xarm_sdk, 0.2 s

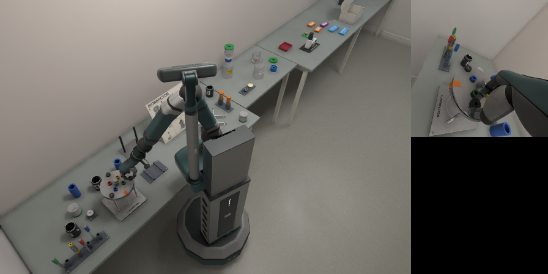R 128 459 224, -7 2 -100, 28 96 0, 9, tips 15 29 124, 16 62 125, 7 45 63. Base. Camera -773 521 1502, 56 -33 -76, -50 -87 0
arm.set_servo_cartesian([128.3, 458.5, 224.3, 179.9, -4.0, 164.0])
arm.set_gripper_position(80)
arm.move_thumb(15.4, 29.3, 123.9)
arm.move_index(15.8, 62.2, 125.1)
arm.move_middle(6.6, 44.6, 63.0)
base.move(0.0, 0.0, 0.0)

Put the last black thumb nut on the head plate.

arm.set_servo_cartesian([129.2, 458.3, 216.7, 179.9, -4.0, 164.0])
arm.set_gripper_position(0)
arm.move_thumb(16.5, 43.8, 119.2)
arm.move_index(17.9, 48.1, 120.1)
arm.move_middle(6.5, 44.2, 63.2)
